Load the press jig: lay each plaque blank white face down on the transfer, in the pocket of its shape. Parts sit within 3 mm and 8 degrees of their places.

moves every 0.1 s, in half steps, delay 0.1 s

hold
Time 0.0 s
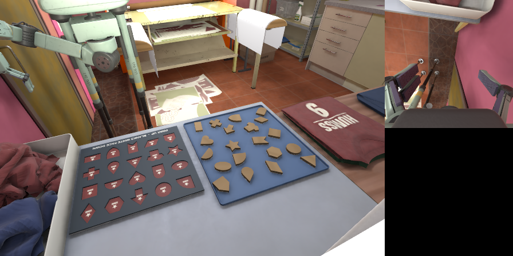C540 R325587412500600500409500458120e303555495

Re496510495
Re492524489
hold
hold
hold
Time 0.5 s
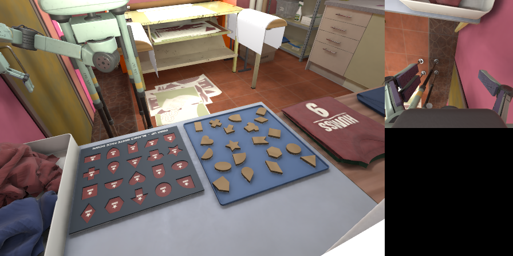C540 R325587412500600500409500458120e302558493

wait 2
B502502500
B506507501
B511513502
B515518503
B520523504
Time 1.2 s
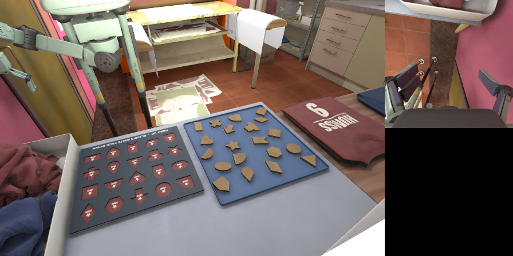C540 R331587411500600500409500458120e308558491

B524528505
B527533505
B530536505
B532538506
B533540507
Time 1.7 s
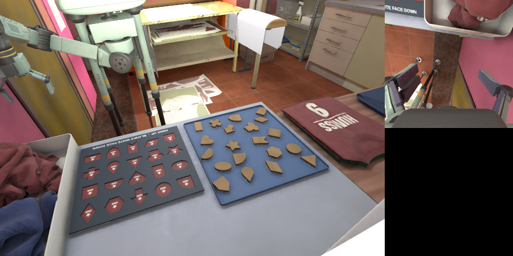C540 R355586404500600500410500456120e333558484

B535541507
B535541506
B534541506
B533539506
B532538506
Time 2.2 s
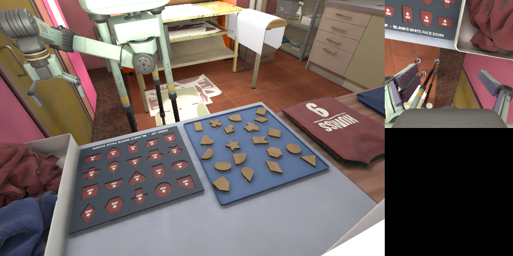C540 R387587396500600500411500454120e363558475

B530535506
B527532505
B523527504
B519522504
B515517503
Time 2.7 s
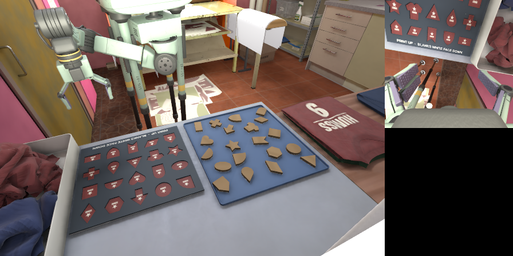C540 R413587391500600500412500452120e385558469

B510512502
B505507501
hold
hold
hold
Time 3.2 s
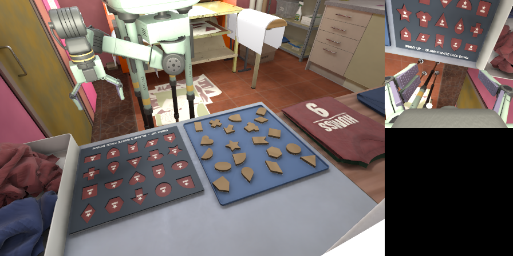C540 R419587389500600500412500452120e390558469

hold
hold
R507502500500498500460
R521506501500498500460
R553512502500494500460
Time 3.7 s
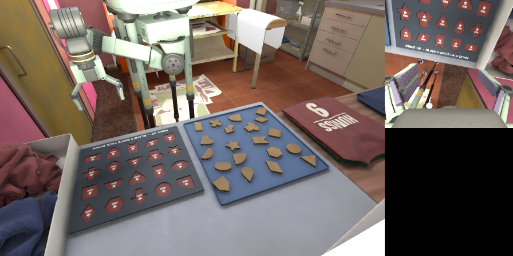C540 R421587390500600500413500451115e390558468

R585520503500490500460e506496475
R610526504500486500460e511492462
R623528505500484500460e516490451
R631530505500484500461e523488439
R629530504501484498500e529486433
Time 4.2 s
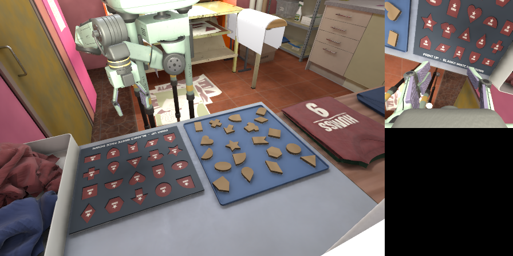C540 R451594391499600500420499440071e394556456

R631530505501482498500e536486426
R632530506499482497500e544486419
R634530507499484497500e552498407
R631530505501484498500e560518394
R632532503500484500500
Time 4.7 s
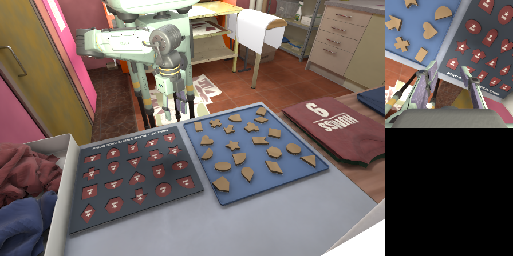C540 R488603392499600500431500428051e408554431

R629532503498484499500
R632530506499484497500e592522406
R631530505499484497500e602532410
R633530501499482497500e612520423
R632530503498482499500e617508438
